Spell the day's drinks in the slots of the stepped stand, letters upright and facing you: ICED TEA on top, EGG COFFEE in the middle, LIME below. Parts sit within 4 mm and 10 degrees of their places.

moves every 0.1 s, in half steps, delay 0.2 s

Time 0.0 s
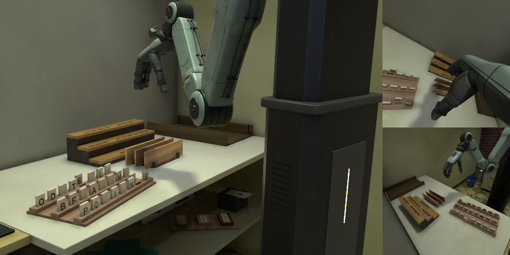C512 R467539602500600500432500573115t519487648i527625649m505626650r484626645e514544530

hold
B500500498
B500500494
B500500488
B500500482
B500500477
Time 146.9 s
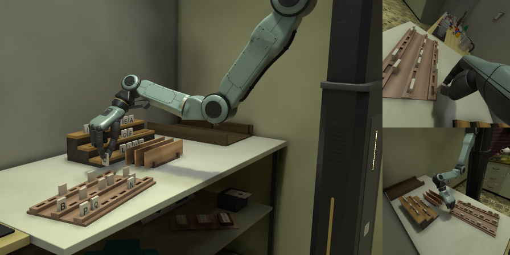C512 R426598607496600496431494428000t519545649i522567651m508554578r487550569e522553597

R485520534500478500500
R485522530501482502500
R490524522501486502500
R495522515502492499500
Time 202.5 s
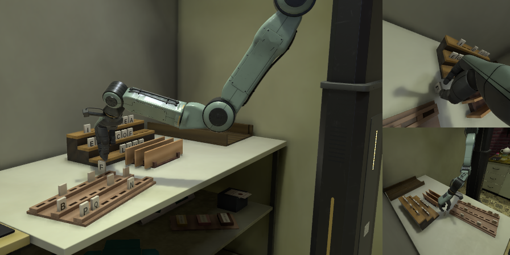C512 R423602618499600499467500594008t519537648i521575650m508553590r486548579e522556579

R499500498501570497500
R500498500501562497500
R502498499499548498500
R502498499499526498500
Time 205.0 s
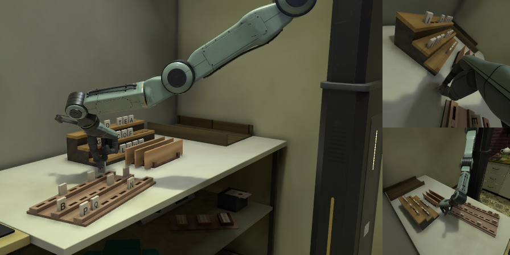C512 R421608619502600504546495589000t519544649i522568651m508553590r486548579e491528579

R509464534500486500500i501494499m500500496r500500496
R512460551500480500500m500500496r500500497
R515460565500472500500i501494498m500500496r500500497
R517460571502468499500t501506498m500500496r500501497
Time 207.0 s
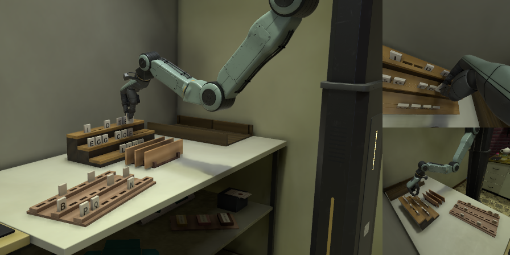C512 R436576690497600504437495577000t519544648i522567650m508553578r487550569e523546614

R511524547499482503500
R505540525500492500500
R501554509
R500554500
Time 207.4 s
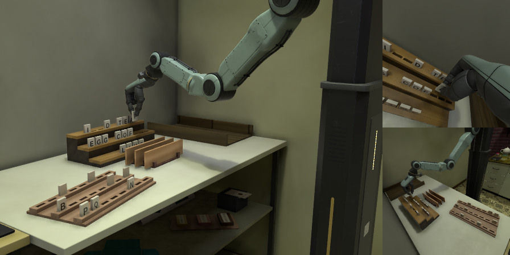C512 R439578704496600503422495562000t519544648i522567650m508553578r487550569e525540625

R501544497501500502500t502506498m500500499r500501500
R500526500
R502512499
hold
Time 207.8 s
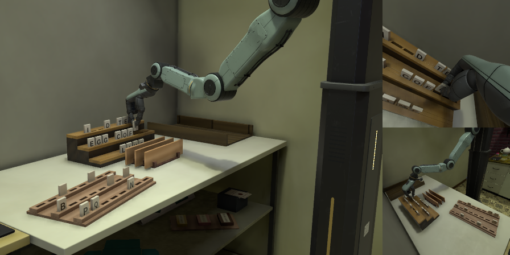C512 R439589705496600503421495561000t519544648i522567650m508553578r487551569e526540625

hold
hold
R502504499504500502500
R503508501505500504500
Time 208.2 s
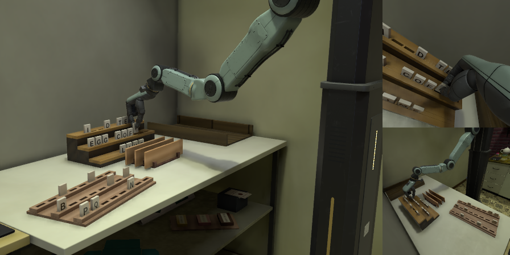C512 R440590705495600503421494562000t520544648i522567650m508553578r487551569e526541625

R502512499502498503500
R500512500
R500510500
hold
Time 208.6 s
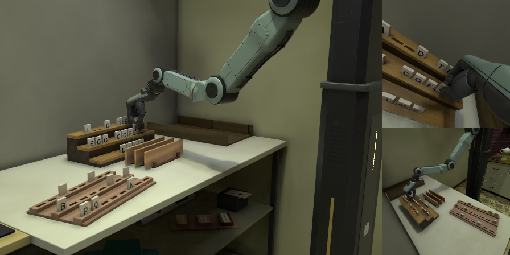C512 R440592705493600505421491561000t520544648i522567650m508553578r487551569e527542623

hold
hold
hold
R500504500t501505499i500496499
R500508500t500502500i500499500
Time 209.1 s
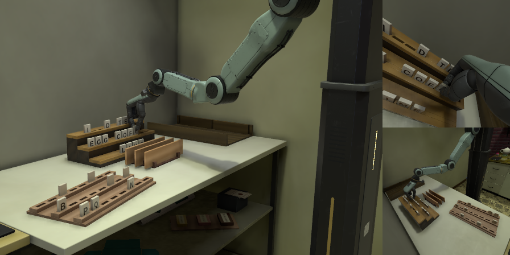C512 R440593705493600505421491561000t520544648i522567650m508553578r487551569e527542623

R500508500t500499500i500501500
R500506500
R500504500t500499500
R500500500t500499500i500501500
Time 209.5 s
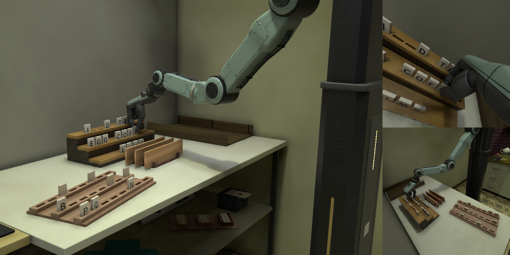C512 R440594705493600505421491561000t519543648i522568651m508553578r487551569e527542623

R500484500t500497500i499503500
R501470497t500495500i499507500m500500502r500499503
R500466488i499506500m500501505r500498506
R501470474t500498500m500499505r500499506
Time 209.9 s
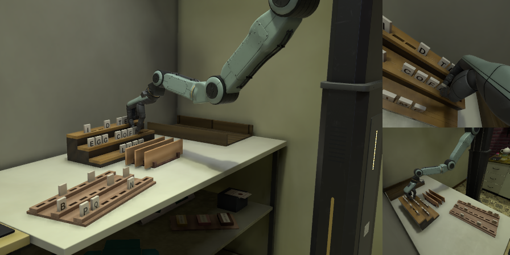C512 R440593705493600505421491561000t519542648i522569650m508553578r487551569e527542623

R499478447m500500503r500499506
R498486422500498500500m500498505r500499505
R498492403499496498500m500498505
R499494396499494498500
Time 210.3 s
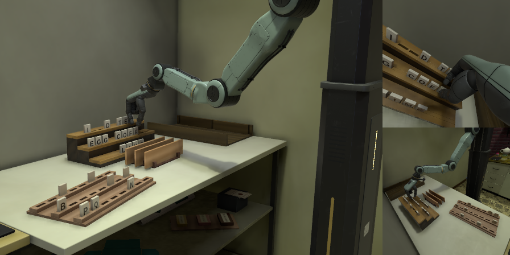C512 R440587699493600505421491561007t519538648i521575650m508553582r487550576e529546619

R498498394499494498500m500500503
R498502394m500501502
R497504393497496499500
R497506393497494499500m500501501
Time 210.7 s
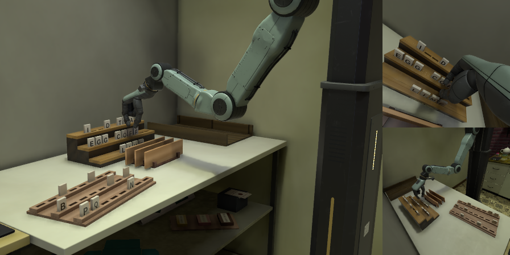C512 R439585677493600506419491558006t519538648i521575650m508551587r487549579e533555606

R498506394498494497500
R498508394498494497500
R498510394
R497510393497496499500
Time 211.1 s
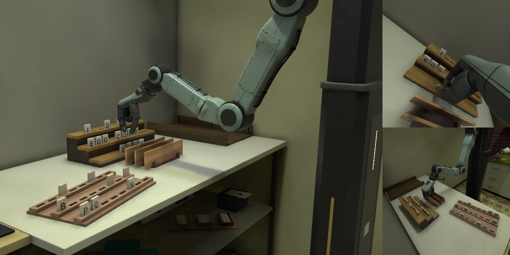C512 R439586654494600505417492555007t519538648i521575650m508552589r487549579e538561594

R498508394499494498500
R498510394499494498500
R498512394497494499500
R499514396497494499500
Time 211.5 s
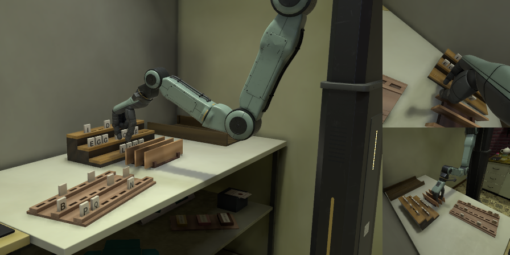C512 R439588630494600504415493552007t519538648i521575650m508552589r487549579e543565584

R499514396
R499516396499496498500
R499516396499494498500
R498520399497494499500
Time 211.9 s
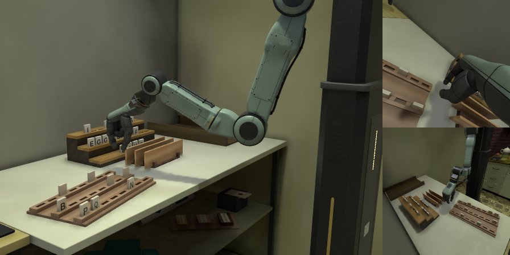C512 R438591607495600504413494550007t519538648i521575650m508552589r487549579e548567576

R498524406497496499500
R498526418
R499524443497498499500
R499522468
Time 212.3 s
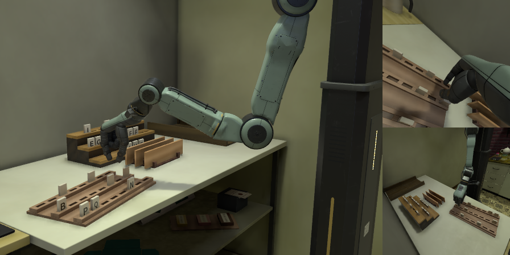C512 R438595585495600503412494547007t519538648i521575650m508552589r487549579e551568571

R502514487
R501504497
hold
hold
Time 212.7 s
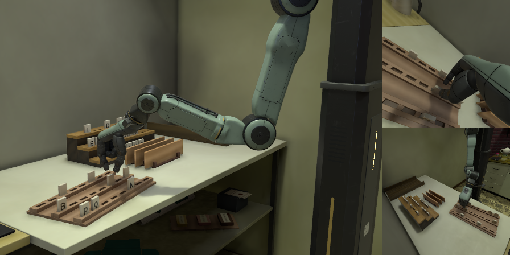C512 R438600576496600502411495546007t519538648i521575650m508552589r487549579e552568569

R498512497500496500500
R496524493t500501500i500498500
R498526492501498502500t500504500i500495500
R499524494i501495500
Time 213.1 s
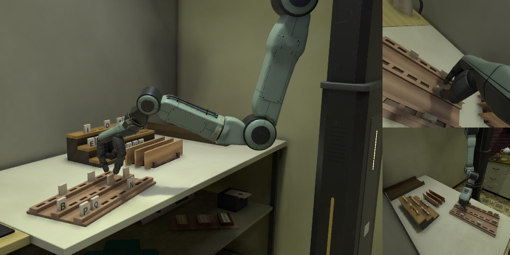C512 R438602575496600502410495544007t519538648i521575650m508552589r487549579e552568569

R501518497t500504500i501494500
R500510500t500503500i501494500
R498504501t500503500i500494500
R500502500t500504500i500495500
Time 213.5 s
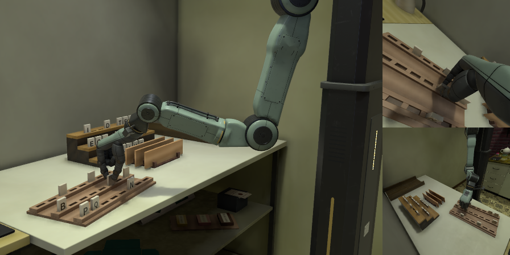C512 R437606574495600502410494544000t519542648i522569651m508552589r487549579e553569569

Rt501502499i501496498
R500498500t501505498i501493497m500500497r500500497
R500488500m500500496
R498476501500498500500t501508498i501492498r500500496
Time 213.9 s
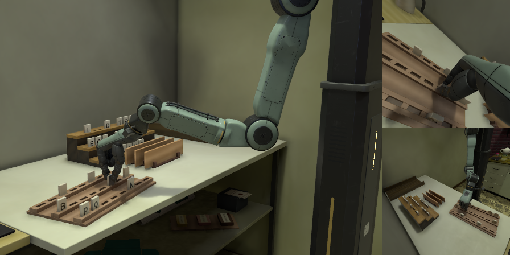C512 R437606574495600502410494544000t519543649i522566651m508552589r487549579e553569569

R497470507500496500500m500500496r500500497
R497470514500492500500m500500496r500500497
R493476523500482500500m500500496r500500497
R490482529500472500500m500500496r500501497
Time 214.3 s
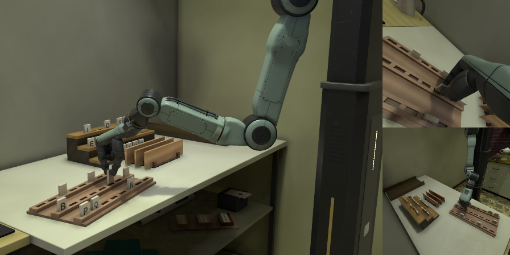C512 R437601575495600502409494542000t519543648i522566651m508552584r487549575e552568569

R488488535499468498500
R486492536500464500500m500501497r500501498
R485494537500464500500
R486496536500464500500r500501498
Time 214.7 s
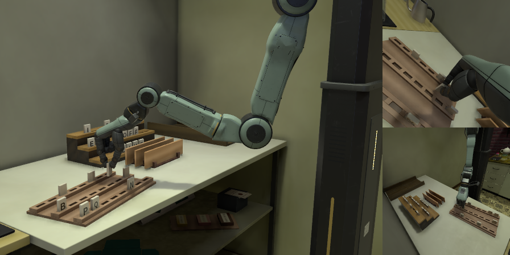C512 R434598582495600501402495522000t519543648i522566651m508552580r487550571e550568572

R487496538500464500500
R487498538500464500500
R486498536500462500500
R486500536500462500500
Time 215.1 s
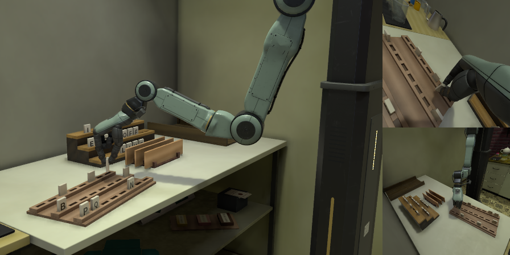C512 R431597591495600500401495490000t519543648i522566651m508553578r487551569e543566578

R486500536498464501500
R486502536498464501500
R486502536500464500500
R486502536500464500500
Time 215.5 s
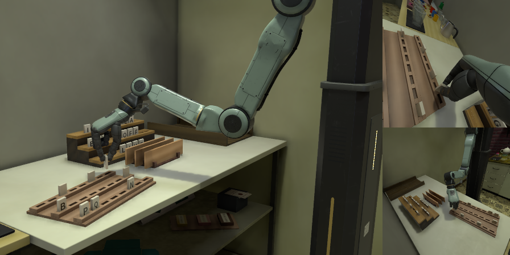C512 R428597598495600498406495466000t519543648i522566651m508553578r487551569e537563584

R488504535500464500500
R487506538500464500500
R486508536500464500500
R486510536500464500500
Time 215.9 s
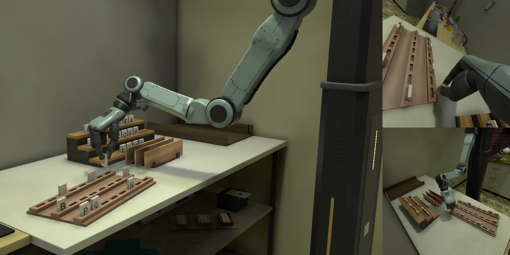C512 R426598605496600497420494441000t519543648i522566651m508553578r487551569e527557592

R486514536500464500500
R486514536500466500500
R489518532500472500500
R490522527502476499500
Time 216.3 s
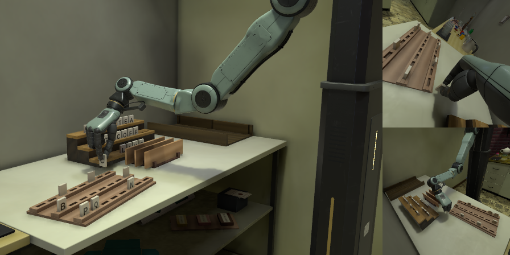C512 R422601614497600495439494421000t519543648i522566651m508553578r487551569e516547602

R492524518502484499500
R495522512501492502500
R500516504
hold
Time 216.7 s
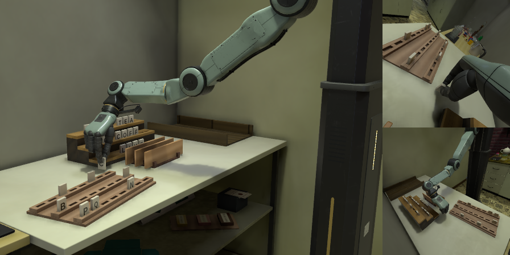C512 R420606619498600495452494412000t519543648i522566651m508553578r487551569e506534609

hold
hold
hold
R500504500502500499500
R499508498t501505499i501494498
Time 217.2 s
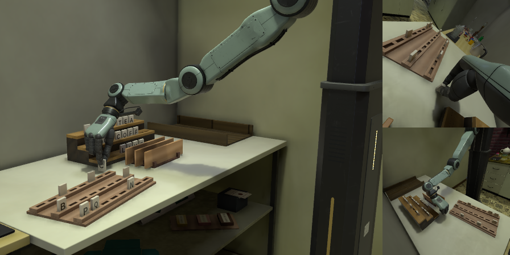C512 R420607619497600495453494412000t519543648i522566651m508553578r487551569e505533610

R499506498t500502500i500498500
R500504500t500499500i500501500
hold
R500502500t500499500i500501500
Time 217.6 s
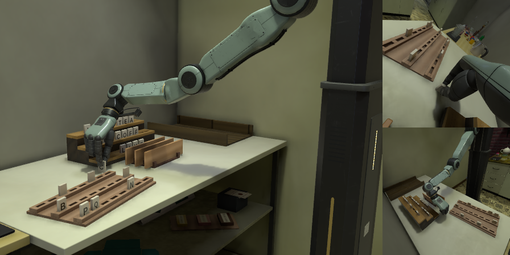C512 R420608619498600496453495412000t519543649i522566651m508553578r487551569e504532610

Rt500500499i499506501
R500498500t500498499i499507500
R500488500t500494499i498515499m500499503r500499503
R502478499502500499500i498515499m500499507r500499506
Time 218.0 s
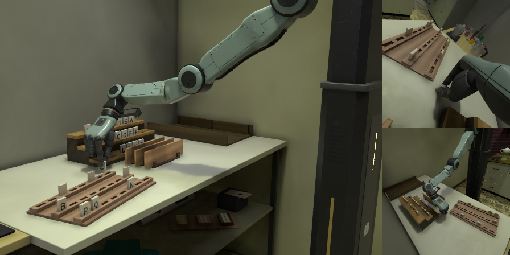C512 R420609619498600496453495412000t519540649i522565651m508553578r487551569e504532610

R507470496505500497500t500497501i499506499m500501505r500498507
R512468493507504496500t500501501i500498500m500501505r500499506
R511480496504522495500m500500503r500499504
R504494500501544497500t500502500m500500503r500500503
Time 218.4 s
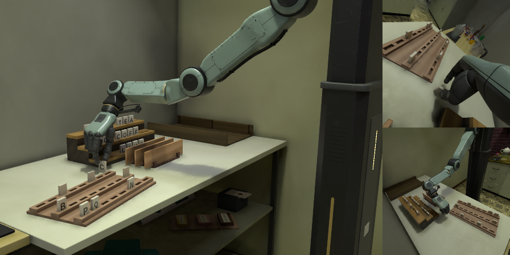C512 R421604619498600498453497412012t519535648i520580650m508553584r487549575e506535608

R501502502502562499500m500500503
R500502500500572500500
R501500497500574500500
R501500497500570500500m500499502
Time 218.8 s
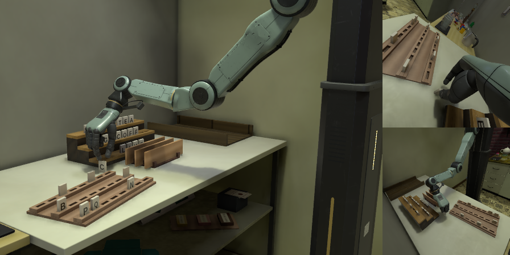C512 R422602618501600500428501430008t519537649i521575650m508553587r487548579e516546602

R499502498501568502500
R498502501501566502500
R500500500500564500500
R500500500502564499500
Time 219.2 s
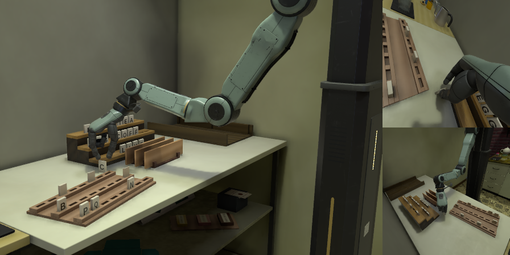C512 R422602618500600499403500478007t519537649i521575650m508552590r487549579e527556593

R499502498503562501500
R499502498503562501500
R500500500502562499500
R500500500502562499500
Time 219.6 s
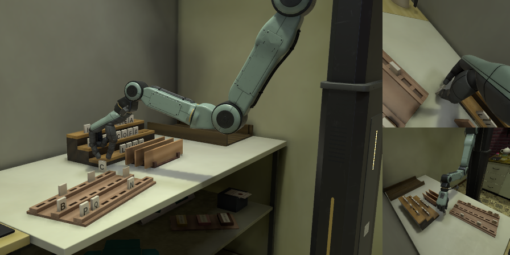C512 R422602618500600499405500532007t519537649i521575650m508552590r487549579e532561585

R499502498502564499500
R499502498501566497500
R497500499499566498500
R498500501502568499500
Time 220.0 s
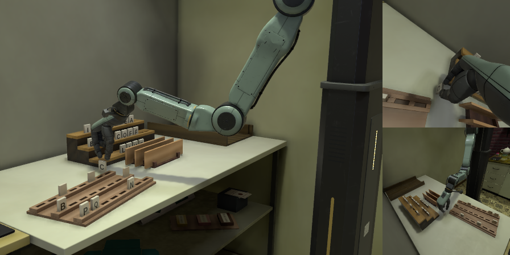C512 R423602618499600500427500568007t519537649i521575650m508552590r487549579e530560581

R500500500502572499500
R499500498501574497500
R499500498501574497500
R499500498499574498500
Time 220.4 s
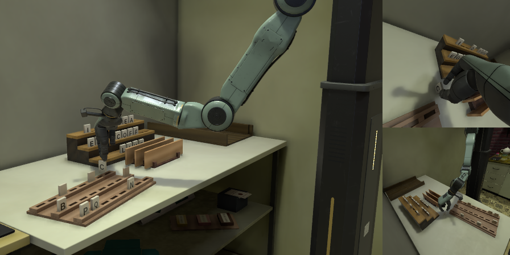C512 R422602618499600500471500596007t519537649i521575650m508552590r487549579e521555578

R500500500499570498500
R500498500501560497500
R502498499501540497500
R502498499499518498500
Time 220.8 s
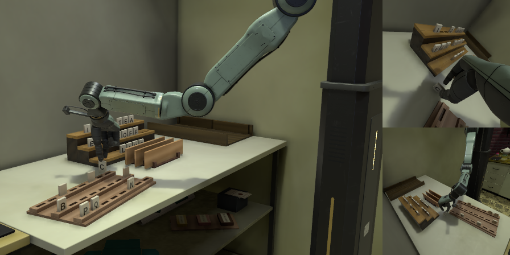C512 R422602618499600500526500597007t519537649i521575650m508552590r487549579e505543578

hold
hold
hold
R497504502502502499500
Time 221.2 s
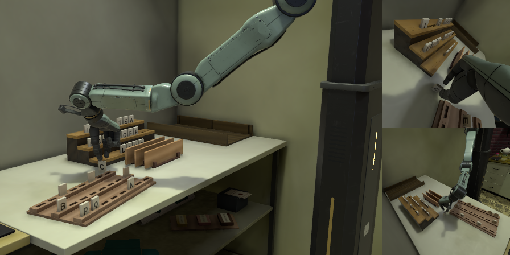C512 R422602618500600500544500590007t519537649i521575650m508552590r487549579e498537579

R494506506505504497500
R492506507507504496500
R492506507505504497500
R498512504
